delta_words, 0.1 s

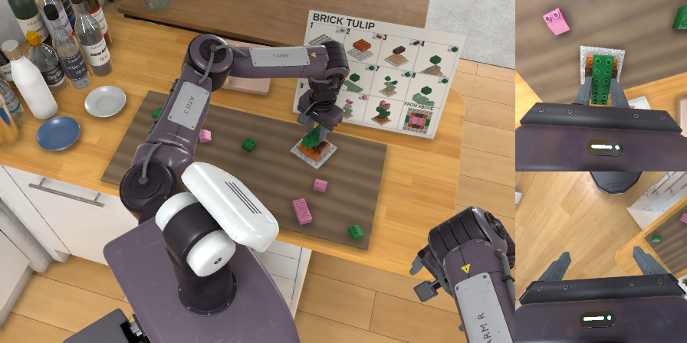R 323 853 287, 0 100 0, -56 0 83, 110. L 162 1082 818, 0 100 0, -76 0 65, 31. Base. Camera 1176, 0 84 54, 100 0 0

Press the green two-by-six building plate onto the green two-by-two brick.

R right 0 L down 1 close 11 B500500500
